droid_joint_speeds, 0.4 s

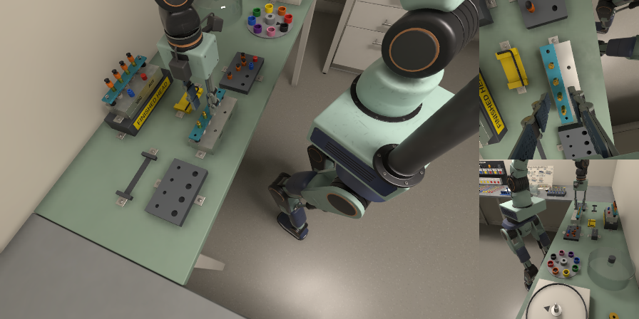R joints 0 29 52 118 -31 48 -44, 332 286 965, 1 1 -100, -91 -42 -1, 37. Torso joints 376. Camera -26 465 1430, 35 -27 -90, -68 -73 -5

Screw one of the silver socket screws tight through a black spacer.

[0.37, 0.10, 0.11, -0.19, -0.07, 0.19, -0.83, 0.86, 0.000]
